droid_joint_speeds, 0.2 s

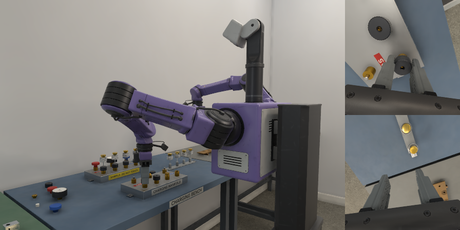R joints 142 33 19 71 113 94 -103, 577 -385 238, 0 0 -100, 98 -18 0, 50. L joints 120 48 50 119 -57 -79 136, 435 189 67, 0 0 -100, -79 61 0, 31. Torso joints 748. Base. Camera -340 908 405, 65 -75 -6, -76 -65 0

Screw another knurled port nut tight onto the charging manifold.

[0.00, 0.00, 0.00, 0.00, 0.00, 0.00, 0.00, 0.47, 0.00, 0.01, 0.00, 0.00, 0.00, 0.00, 0.00, 1.00, 0.000, 0.000, 0.000, 0.00]
